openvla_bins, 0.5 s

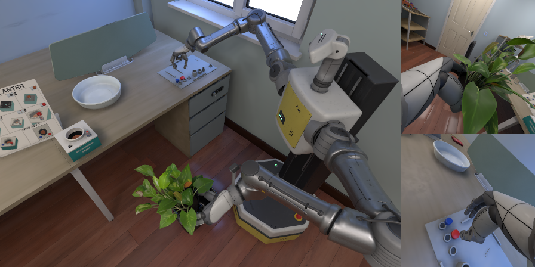R -133 -435 1468, -1 66 75, -98 -14 11, 43, tips 14 21 134, 26 80 136, 7 81 135, -11 43 71. L -46 228 731, -84 3 54, 37 -70 62, 71, tips 12 -8 134, 25 -100 137, 8 -92 135, -11 -47 60. Base. Camera 1681, 1 -66 -75

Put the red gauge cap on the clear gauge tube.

133 137 152 128 132 131 106 128 128 128 128 128 128 128 128 128 128 128 128 128 128 128 128 128 128 138 128 128 129 128 128 128 128 128 128 128 128 128 128 128 128
